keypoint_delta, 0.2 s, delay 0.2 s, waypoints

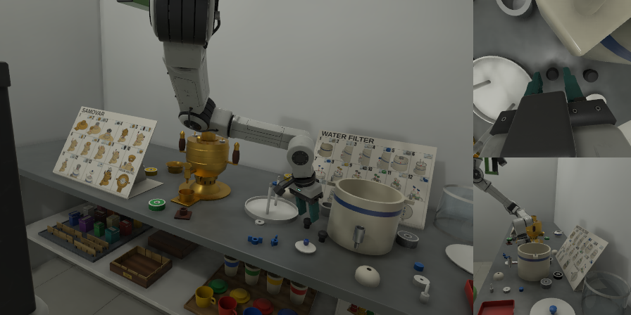R 266 418 854, 29 94 18, 54 -1 -84, 43. Base. Camera 469, 2 28 96, 100 -9 0

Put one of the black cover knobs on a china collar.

R502515500500498504500499504 B500500500
